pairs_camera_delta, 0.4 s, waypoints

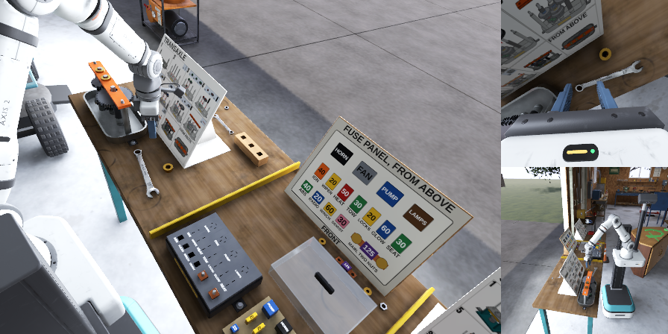R -306 -120 962, -14 68 72, 18 73 -66, 45. Base. Camera 774, 13 -69 -71

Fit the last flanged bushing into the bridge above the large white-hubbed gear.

position x=+39 y=+96 z=+23 rotation rx=-0.8 ry=+3.3 rz=+3.1 | base forward=+0 left=+0 turn_left=+0.0
